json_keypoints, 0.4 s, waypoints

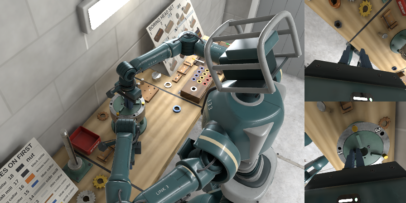R 485 24 161, 0 0 -100, 99 -12 0, 7. L 313 270 199, 0 0 -100, 52 -85 0, 30. Base. Camera -70 725 1219, 35 -55 -76, -85 -53 0
{"right": {"points": [485.0, 24.1, 281.2, 472.1, 25.3, 161.1, 498.7, 22.0, 161.2]}, "left": {"points": [313.2, 269.7, 318.8, 326.5, 248.5, 198.8, 300.5, 290.9, 198.7]}, "base": [0.0, 0.0, 0.000]}

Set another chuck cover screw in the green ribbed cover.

{"right": {"points": [484.5, 23.3, 284.2, 464.8, 26.2, 164.0, 506.3, 21.0, 164.4]}, "left": {"points": [312.8, 269.6, 318.9, 326.2, 248.5, 199.0, 300.1, 290.8, 198.9]}, "base": [-0.2, 0.0, 0.000]}
